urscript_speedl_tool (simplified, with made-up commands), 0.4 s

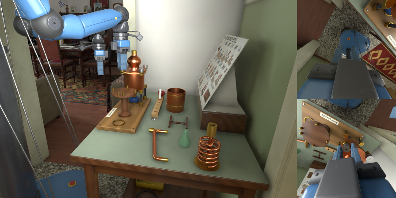R -121 186 923, 1 100 1, -46 0 89, 29. L -258 246 1055, 0 100 0, 31 0 -95, 29. Base. Camera 1176, 1 35 94, 100 -2 0

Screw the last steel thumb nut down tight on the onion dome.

right: speedl(in_tool([-0.001, 0.000, 0.001, 0.00, 0.03, -0.23]), a=5)
right: rq_move(255)
left: speedl(in_tool([0.000, 0.000, 0.000, 0.00, 0.00, 0.00]), a=5)
left: rq_move(176)
set_base([0.000, 0.000, 0.000])
